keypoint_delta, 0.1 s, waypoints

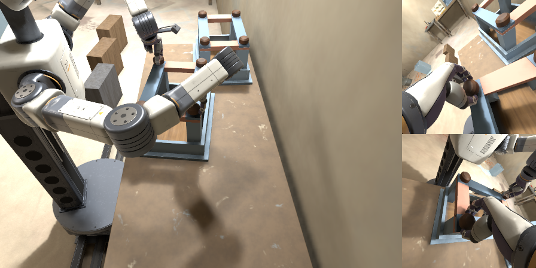R -31 601 684, 0 100 0, -87 0 50, 40, tips 15 19 124, 24 74 125, 6 75 125, -10 40 65, -21 39 59. L -182 601 991, 0 100 0, 5 0 -100, 41, tips 16 -19 124, 24 -75 125, 6 -75 125, -10 -41 65, -22 -39 59. Camera 821, -1 73 68, 100 1 0

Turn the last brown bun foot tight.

R500500500484499504518499498t501509498i499496499m500495498r500500498l500500497 L499500500494499515508500484t500491498i499505499m500504498r500500497l501500497
